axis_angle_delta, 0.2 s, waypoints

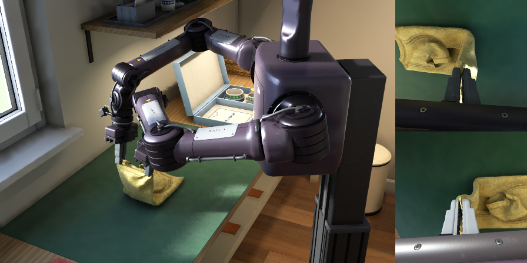R 544 -275 146, 12 17 -98, -54 -81 -21, 4. L 444 -203 144, 16 -24 -96, 56 82 -11, 3. Base. Camera 301 1093 954, -1 -89 -46, -100 2 -2

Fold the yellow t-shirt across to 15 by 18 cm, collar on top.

right position: 0.2 0.2 0.0; rotation: 0.71 -0.70 -0.04 0.1; gripper: 0.0
left position: 0.1 0.2 0.0; gripper: 0.0
base: -0.1 -0.1 0.0
